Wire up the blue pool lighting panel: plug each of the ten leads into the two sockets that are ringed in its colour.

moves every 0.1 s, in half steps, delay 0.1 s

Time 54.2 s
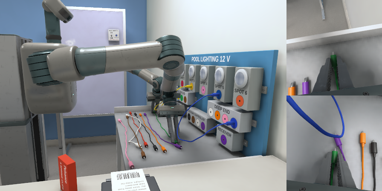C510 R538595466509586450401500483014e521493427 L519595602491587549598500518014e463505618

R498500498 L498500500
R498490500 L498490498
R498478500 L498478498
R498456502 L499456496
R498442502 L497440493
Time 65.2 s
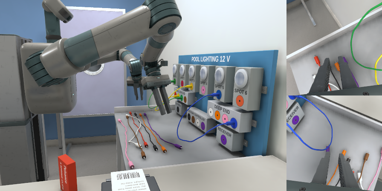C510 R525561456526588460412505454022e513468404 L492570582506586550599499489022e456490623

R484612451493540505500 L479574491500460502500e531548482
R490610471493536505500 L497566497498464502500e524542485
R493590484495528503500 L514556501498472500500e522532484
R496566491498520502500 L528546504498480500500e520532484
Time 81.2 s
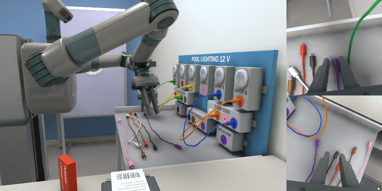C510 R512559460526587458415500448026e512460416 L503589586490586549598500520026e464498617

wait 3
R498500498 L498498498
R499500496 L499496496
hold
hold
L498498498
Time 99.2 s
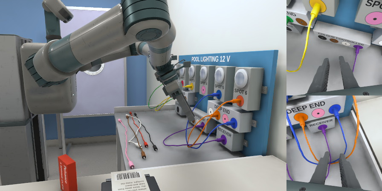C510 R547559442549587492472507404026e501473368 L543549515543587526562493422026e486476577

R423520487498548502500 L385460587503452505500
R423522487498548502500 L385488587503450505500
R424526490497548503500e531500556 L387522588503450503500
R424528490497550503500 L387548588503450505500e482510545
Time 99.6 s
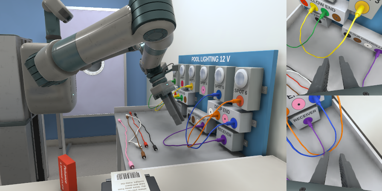C510 R535563440544587479448505415026e505473376 L525545529533587537580494440026e481471585

R426534490497550503500 L389568586501452504500e479500540
R424538490498550502500 L389578586501452504500e479502538
R424540490498548502500 L389580584501452504500e483518541
R425542488498548502500 L388580582501452504500
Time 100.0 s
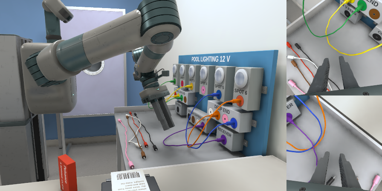C510 R524569438536587467427504432026e510475384 L508556542521587544593496463026e477472592

R427546488497548503500 L390582582501452504500
R427546488497548503500 L392584581501452504500
R428548491497548503500 L395584579503452505500
R429546489498548502500 L395584577503452505500
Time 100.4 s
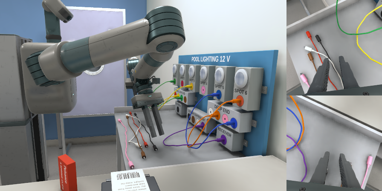C510 R512577436524587457412502453026e514481391 L491570555507587549599498489026e474481601

R433544489498546502500e517540532 L400580572502456502500
R439540491498542502500 L407574568502458502500
R450532493498532502500 L427560554502468502500e471546547
R464522494500524502500 L447542538502476502500
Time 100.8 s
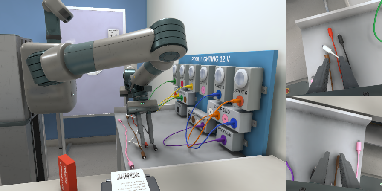C510 R503583435513587452403501475026e517487395 L476582566495587550599499512026e470491610

R479512495500514502500 L469524520
L484510509
L491502502500498500500
L496500501
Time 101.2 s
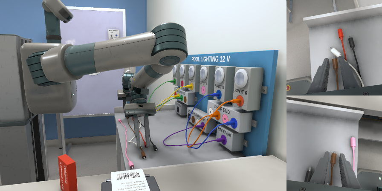C510 R500585434509587451402500481026e517489395 L473585569491586550598500518026e468493612

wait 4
R498500500 L500498498
R498500498
hold
hold
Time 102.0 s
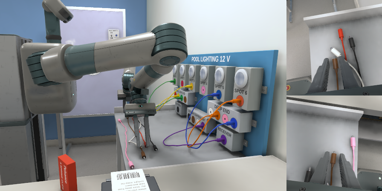C510 R500585434509587451402500481026e517489395 L473585569491586549598500518026e468493612

R498500500
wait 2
R498508498 L498506498
R499518496500502500500 L498514500
R499532494500506500500 L498526500
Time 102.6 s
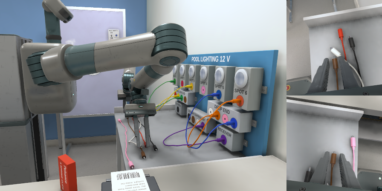C510 R500586434509587451402500481026e517490395 L473586569491587549598500518026e468493612

R499540494 L498532500
R499540496500506500500 L498534500
R497536495 L498530500
R497526497 L498524500
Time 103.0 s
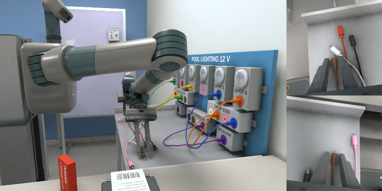C510 R500592433508587450401499484026e518495395 L473591569491586550598500518026e469498611

R498518500 L498516500
L498510500
hold
hold
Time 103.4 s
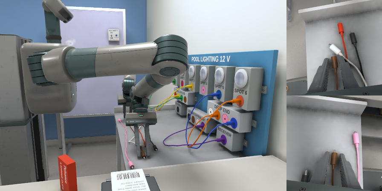C510 R500595433507586450401500485026e518497396 L473594569491586549598500518026e470499611

R498504500500500500474 L498500498500500500474
hold
hold
L500498500
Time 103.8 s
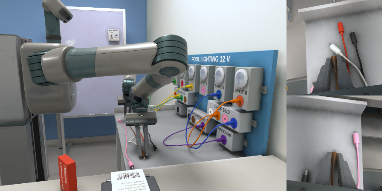C510 R500595433508586450401500485014e518497396 L473594569491586549598500518014e470499611

R498502500 L500496500
R498492500 L500486498
R498480502 L498474498
R497458503e496466499 L499456496
R497442503 L497444495
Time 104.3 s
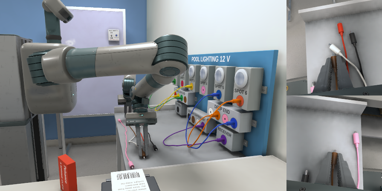C510 R500594433507586450401500485014e518495395 L473592568491587549598500518014e469497611

R497442503 L497442495
R497452503 L499452496
R498468502500500500500 L498468498
hold
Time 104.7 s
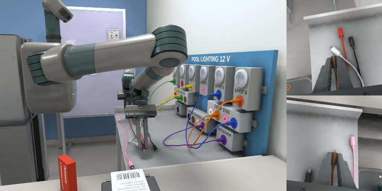C510 R500585434508586450401500485014e517489395 L473584568491587549598500518014e468492612

hold
hold
hold
hold
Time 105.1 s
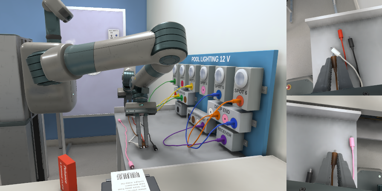C510 R500584434508587450401500485014e517488395 L473582568491586549598500518014e468491612

R498506500
R498516498
R499532496
R499542494
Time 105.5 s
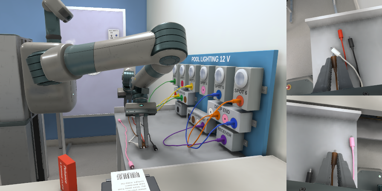C510 R500585434508586450401500485014e517490395 L473582568491586549598500518014e468491612

R499544496
R499540496
R498530498
R498520498500500500512
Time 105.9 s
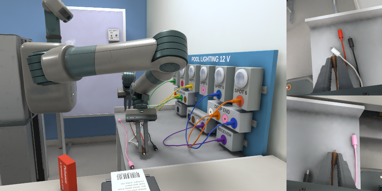C510 R500592433507586450401500485014e518495395 L473582568491586549598500518014e468491612

R498512500
hold
hold
hold
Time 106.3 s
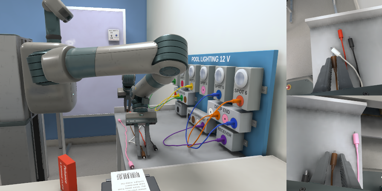C510 R500595433507586450401499485026e518496395 L473582568491586549598500518014e468491612

hold
R497502503500504498500
R498504508500506498474
R498504508500506500500
hold
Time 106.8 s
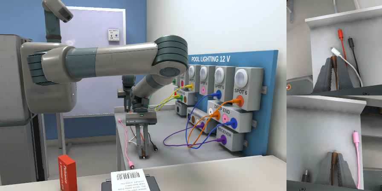C510 R500595434507586450401500487014e518497396 L473582568491586549598500518014e468491612

hold
R499502504
R499492504e499490504
R499480506 Le500494498
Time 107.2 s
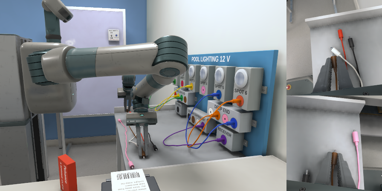C510 R500595434506586450401500488014e519497397 L473582568491586550598500518014e468491612

R497458503
R497442503
R497442503
R497452503
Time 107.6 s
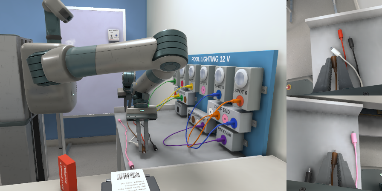C510 R500588435506587450401500487014e518491396 L473582568491586549598500518014e468491611

R498468502
hold
hold
hold
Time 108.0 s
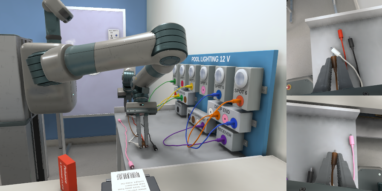C510 R500584435506586450401500487014e517489396 L473582568491586549598500518014e468490611

hold
hold
hold
hold
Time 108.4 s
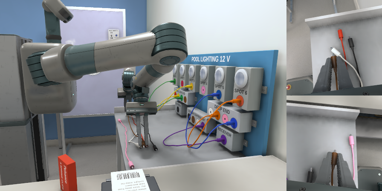C510 R500584435506586450401500488014e517488396 L473582568491586549598500518014e468490611

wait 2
R498508500
R498518498
R499532496
R499540496
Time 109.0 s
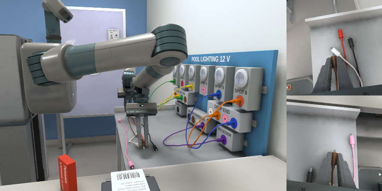C510 R500586435506586450401499488014e518490396 L473582568491586549598500518014e468490611

R499544496
R497540495
R498530498e503522503
R498520498500500498512e503510507
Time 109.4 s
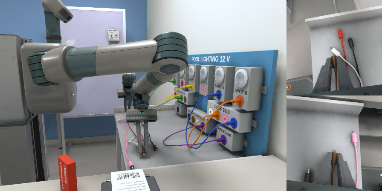C510 R500592434506586450401499488014e518495396 L473582568491586549598500518014e468490611

hold
R498504500
hold
hold
hold
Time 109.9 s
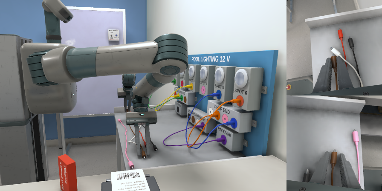C510 R500594434506586450401500488026e519496397 L473582568491586549598500518014e468490611

R499502496
R499506494500500500474
R499506494
hold
hold
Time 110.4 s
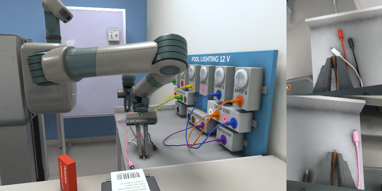C510 R500595434506586450401500488014e519496397 L473582568491586549598500518014e468490611

R501502496
R501494496
R500480498
R500460500
R497442505
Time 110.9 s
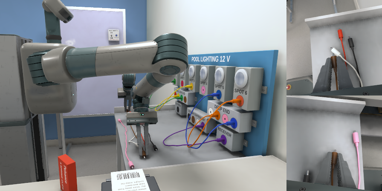C510 R501593434506586450401500488014e518494396 L473582568491586549598500518014e468491611

R497442505
R497450503
R498468502
hold
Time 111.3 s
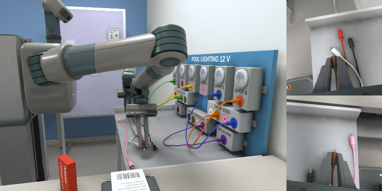C510 R501585434506586450401500488014e517489395 L473582568491586549598500518014e468490611

hold
hold
hold
R498506500
R498516498
